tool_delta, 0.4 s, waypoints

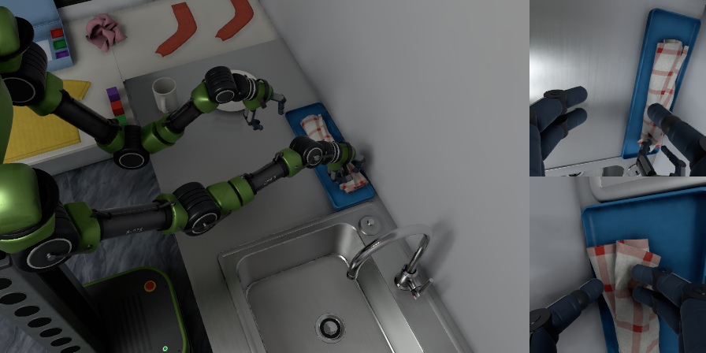R 247 1272 878, 36 92 14, -86 39 -32, 27, tips 0 -22 145, 12 22 147, -12 22 146. L 5 1156 1000, 29 95 12, 87 -31 39, 58, tips 0 38 145, 12 -37 147, -12 -37 146. Base. Camera 1334, -1 83 56, 100 1 0

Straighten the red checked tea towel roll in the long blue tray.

R527551399494500500499t500500500i500500500m500500500 L500500500500500500501t500500500i500499500m500500500 B500500500
